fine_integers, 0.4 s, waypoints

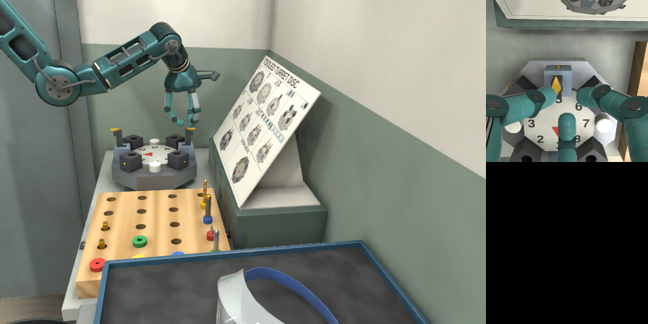R 504 266 1030, 11 0 -99, -30 -95 -3, 22, tips 0 -21 152, 17 10 152, -15 9 151. Base. Camera 636 -767 1387, 3 91 -42, 100 0 6
50435,26568,103000,-30819,4764,-1656,2234,0,-2123,15219,1697,980,15238,-1522,879,15120,0,0,0

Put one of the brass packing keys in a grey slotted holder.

52124,10481,103949,-29677,10199,-1351,2677,0,-2111,15253,1940,1174,15224,-1803,1037,15218,14,0,1
